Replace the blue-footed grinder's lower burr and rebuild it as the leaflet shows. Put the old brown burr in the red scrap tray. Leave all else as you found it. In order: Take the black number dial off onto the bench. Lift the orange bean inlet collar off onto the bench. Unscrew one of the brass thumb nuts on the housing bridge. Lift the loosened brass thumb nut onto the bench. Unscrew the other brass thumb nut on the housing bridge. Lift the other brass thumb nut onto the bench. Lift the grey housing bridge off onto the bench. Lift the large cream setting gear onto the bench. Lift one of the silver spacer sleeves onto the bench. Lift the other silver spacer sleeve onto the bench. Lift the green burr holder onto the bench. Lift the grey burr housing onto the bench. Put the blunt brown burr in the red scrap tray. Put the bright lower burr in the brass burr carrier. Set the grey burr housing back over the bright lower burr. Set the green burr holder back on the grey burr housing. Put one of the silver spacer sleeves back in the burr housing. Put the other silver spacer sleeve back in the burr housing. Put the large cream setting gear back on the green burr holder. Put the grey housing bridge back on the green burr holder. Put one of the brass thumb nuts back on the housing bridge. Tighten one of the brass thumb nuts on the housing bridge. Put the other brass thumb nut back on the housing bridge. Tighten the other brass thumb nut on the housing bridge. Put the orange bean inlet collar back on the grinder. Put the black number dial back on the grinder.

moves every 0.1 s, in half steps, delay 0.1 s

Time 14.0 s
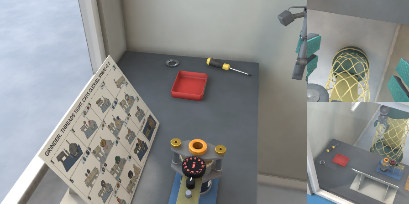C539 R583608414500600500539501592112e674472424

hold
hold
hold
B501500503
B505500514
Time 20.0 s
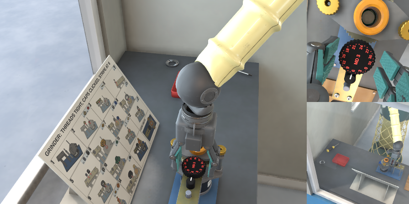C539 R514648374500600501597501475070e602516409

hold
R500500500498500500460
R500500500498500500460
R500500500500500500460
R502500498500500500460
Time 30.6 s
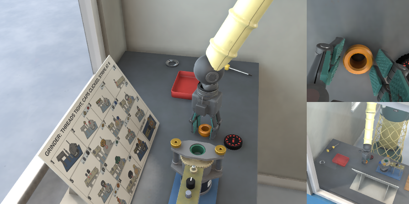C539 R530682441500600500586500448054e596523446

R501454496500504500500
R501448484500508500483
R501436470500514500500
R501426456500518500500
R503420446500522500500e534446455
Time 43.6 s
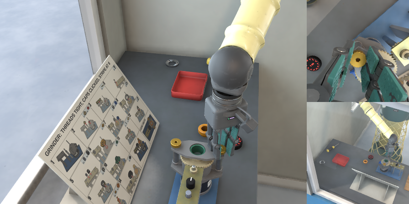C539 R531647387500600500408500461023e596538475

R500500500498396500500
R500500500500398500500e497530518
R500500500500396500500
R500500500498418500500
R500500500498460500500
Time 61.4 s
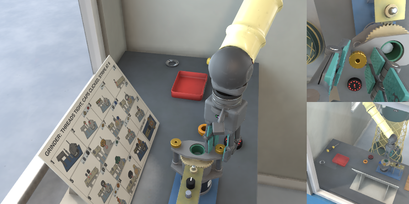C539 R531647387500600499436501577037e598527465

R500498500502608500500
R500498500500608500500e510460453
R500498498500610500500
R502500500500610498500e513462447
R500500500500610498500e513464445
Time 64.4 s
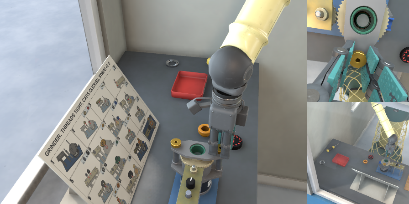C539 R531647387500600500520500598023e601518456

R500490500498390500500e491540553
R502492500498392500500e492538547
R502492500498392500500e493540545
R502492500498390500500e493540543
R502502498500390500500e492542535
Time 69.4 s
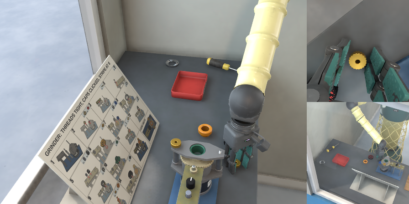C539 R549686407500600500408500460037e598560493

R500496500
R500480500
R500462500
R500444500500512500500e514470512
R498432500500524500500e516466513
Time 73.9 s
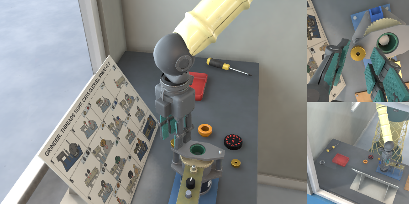C539 R504642394500600499569499427037e597519433

R502520502e497504481
R500522502e497506479
R500518502502500500500e497506481
R500512500e498504489
Re499502496
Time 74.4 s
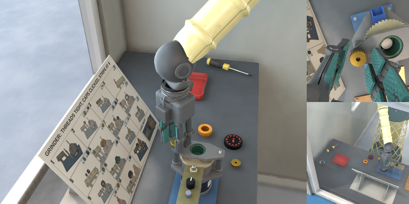C539 R504647394500600500569500427037e597521429

hold
hold
R500500500500500500463
hold
hold
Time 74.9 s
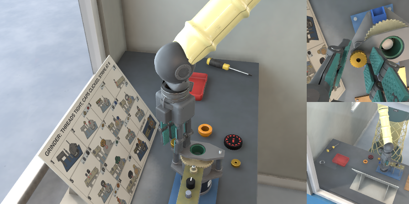C539 R504647394500600500569500427026e597521429

hold
R500500500500492502500
R500500500500454500500
R500500500500414500500
R500500502500392500500e490520559
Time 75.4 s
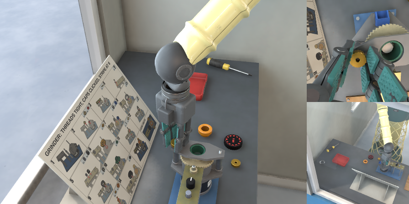C539 R504647394500600500583500445023e596521431

R500500500500388500500
R500500500498390500500e490528559
R500500500498390500500
R500500500498390500500e491532555
R500500500500390500500
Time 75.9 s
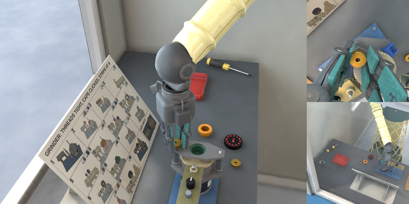C539 R504647394499600500585501553023e594529448

R500500500500390500500e491534545
R500500500500388498500
R500500500500390498500e494536539
R500500500500390500500
R500500500500390500500e495534534
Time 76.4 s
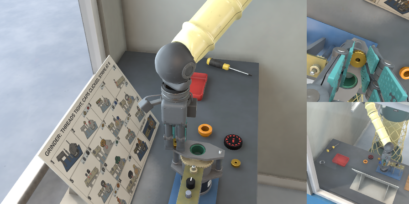C539 R504647394499600500497500600023e592537458

R500500500500390500500
R500500500500392500500e495532528
R500500500500394500500
R500500500500396500500e496530524
R500500500500396500500
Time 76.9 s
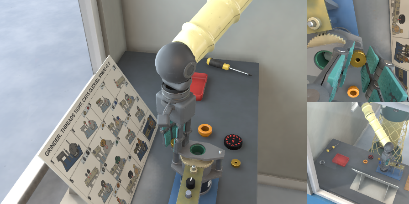C539 R504647394499600500420500560023e591544464

R500500500500394500500e497530520
R500500500500394500500
R500500500500396500500e497526516
R500500500500394500500
R500500500500394500500e498524514
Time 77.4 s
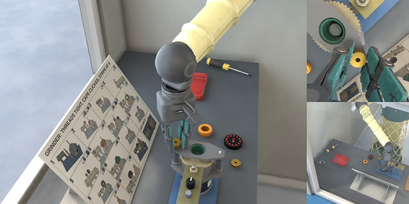C539 R504647394499600499410499457023e590552470

R500500500500394500500
R500500500500394500500e498524512
R498500500500396500500
R498500500500396500500e498524510
R498500500500396500500
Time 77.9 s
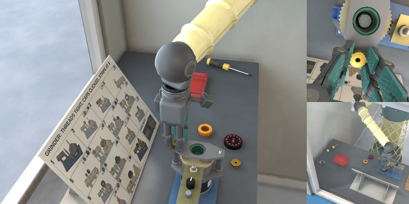C539 R504647395500600499486499401023e590558473

R498500500500412500500e499516506
R498500500500452500500
hold
R498500500500498500500
hold
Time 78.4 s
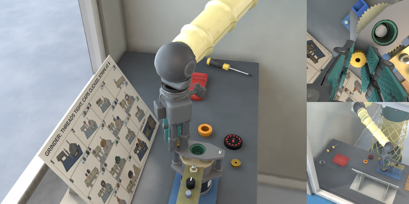C539 R504647395500600499528499404023e590561474

hold
R498500500500502502514
hold
R500500500500500500500
hold
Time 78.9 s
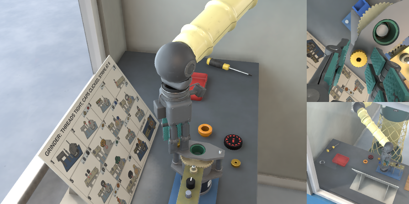C539 R504647395500600499528499404037e590560474

R502500498500516500500e500482490
R502500498500558500500e503438468
R500498498500592500500
R500496498500604500500
R502500502500606500500
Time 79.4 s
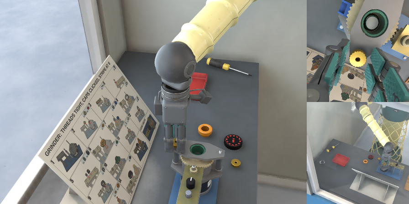C539 R504647394499600499471499404037e590550468

R500500502500606500500
R500498500500606500500e502472478
R500498498500608500500
R500500498500608500500e502474476
R500500500500610498500
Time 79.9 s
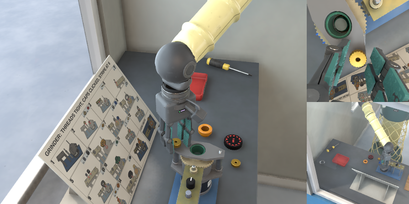C539 R504647394499600500404499474037e591541462

R500498500500610500500
R502498500500610500500e505470470
R502498500500610500500
R500500500500610500500e505472466
R498498500500610500500
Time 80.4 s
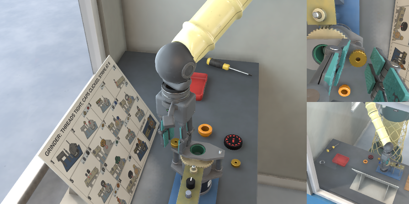C539 R504647395499600499428500569037e593533454

R500500498500610500500
R500498498500610500500e507472457
R502498498500610500500
R500498502500610500500
R500498500500610500500e508476451
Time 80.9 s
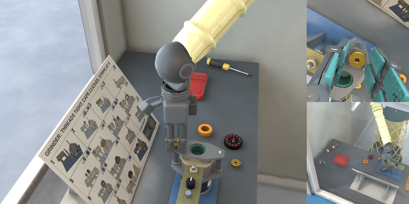C539 R504647394499600499523501597037e595525441

R500498498500610498500
R500500500500610500500
R500500502500608500500e508482449
R502498500500602500500e506488462
R502500500500596500500
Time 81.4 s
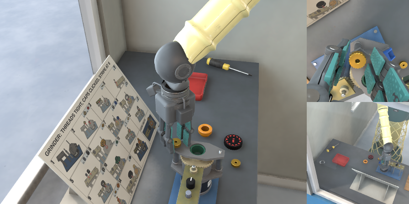C539 R504647394500600499595501532037e597520428

R500500498500598500500
R500498498502604500500e509492443
R500498498502606500500
R502500500500608500500
R500500500500580500500
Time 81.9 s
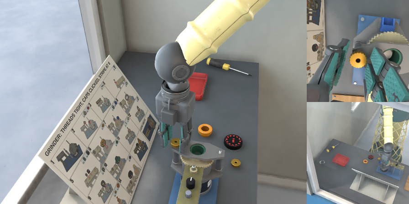C539 R504647394500600500580500440037e600518412

R500498500500538500500
hold
R500500500500500500463
R500500500
hold
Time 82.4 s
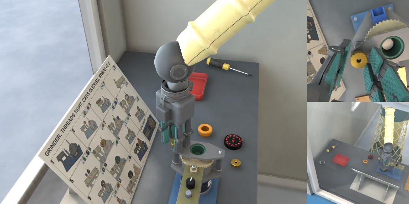C539 R504647394500600499569500427024e600518409

hold
hold
R500500502500470500500
R500500502500426500500e493500545
R500500502500400500500
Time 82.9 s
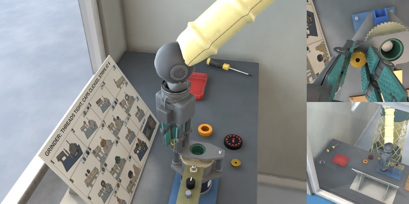C539 R504647394500600500585500447023e599518414

R500500502500390500500
R500500502500388500500e487510569
R500500502500390500500
R500500502498390500500
R500500502498390500500
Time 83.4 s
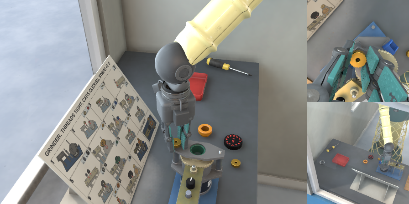C539 R504647394500600500593500536023e597520426

R500500502498390500500e487524565
R500500502500388500500
R500502502500390500500e488528559
R500502502500390498500
R500502502500390498500
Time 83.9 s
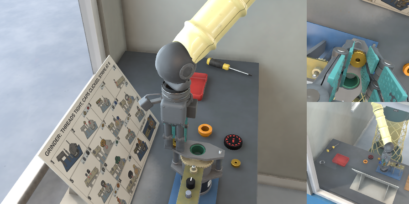C539 R504647394499600500506500600023e594527445

R500502502500390500500e492534549
R500502502500390500500
R500502502500390500500
R500502502500390500500e493534541
R500502502500390498500
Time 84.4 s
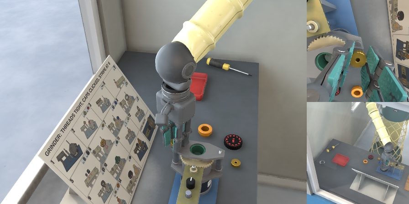C539 R504647394499600500417499556023e592535456

R500502502500388498500
R500502502500390500500e495534532
R500502502498392500500
R500502502498394500500
R500502502500394500500e496530524
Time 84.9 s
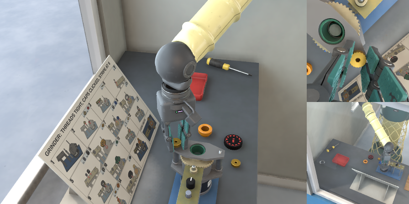C539 R504647394499600499409499459023e591543464

R500502502500394500500
R500502502500396500500e497530520
R500502502500394500500
R500502502500394500500e497528518
R500502502500396500500
